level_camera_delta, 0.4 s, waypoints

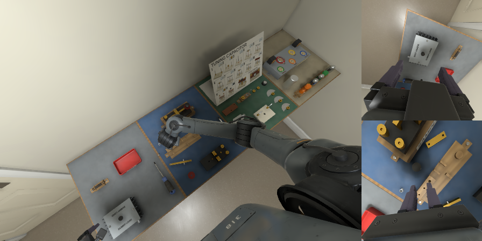R -51 878 218, 3 98 19, 99 0 -13, 27. L -298 736 -200, 0 99 14, -69 -10 71, 94. Base. Head -36 69. Camera 955, 0 93 36, 100 0 0

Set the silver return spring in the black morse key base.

R449506501503415501499 L500500500 B500500500 E501500
